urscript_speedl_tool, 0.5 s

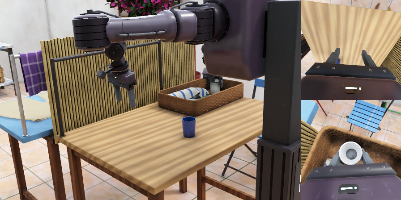R 353 529 1945, 22 84 50, 92 0 -40, 58. L -114 380 1238, 8 98 18, -67 -8 74, 70. Camera 583, -2 29 96, 100 5 0

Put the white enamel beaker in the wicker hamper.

speedl(in_tool([-0.001, 0.000, -0.001, 0.00, 0.00, 0.00]), a=5) # right
rq_move(86) # right
speedl(in_tool([0.000, 0.000, 0.000, 0.00, 0.00, 0.00]), a=5) # left
rq_move(92) # left
